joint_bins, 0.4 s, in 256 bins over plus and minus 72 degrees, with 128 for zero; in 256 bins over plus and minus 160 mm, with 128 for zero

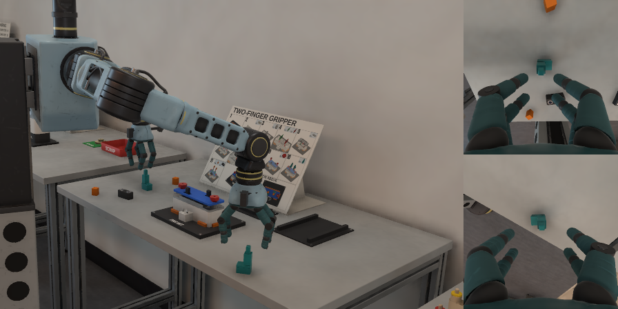R joints 74 93 -96 101 -93 67 -133, 364 -501 915, 0 0 -100, 78 -62 0, 78, tips 18 -47 131, 19 47 131, -19 47 131, -19 -47 131. L joints 82 64 -111 135 -112 74 0, 314 201 914, 0 0 -100, 27 -96 0, 37, tips 19 27 131, 19 -27 131, -19 -26 131, -19 26 131. Torso joints 769. Base. Camera -195 -1597 1422, 41 88 -25, 91 -42 4

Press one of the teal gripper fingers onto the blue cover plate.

123 123 124 121 128 119 125 118 128 139 128 128 117 128 128 118 128 128 138 128 128 128 128 128 128 128 128 85 128 128 128 128 128 128 128 128 128 128 128 128 128 128 128 128
